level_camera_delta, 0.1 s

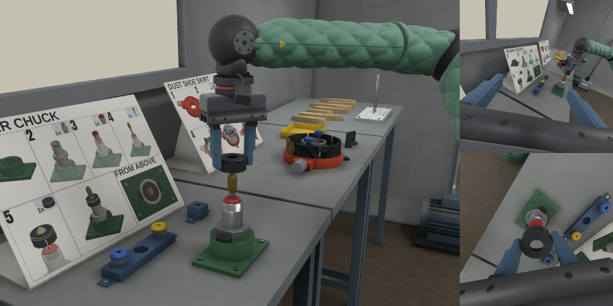R 6 235 748, 0 100 0, -92 0 -39, 51. L -316 75 272, 10 14 99, 99 -3 -10, 110. Base. Camera 429, 0 28 96, 100 0 0

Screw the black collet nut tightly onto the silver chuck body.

R500504499500500500490 L500500500 B500500500
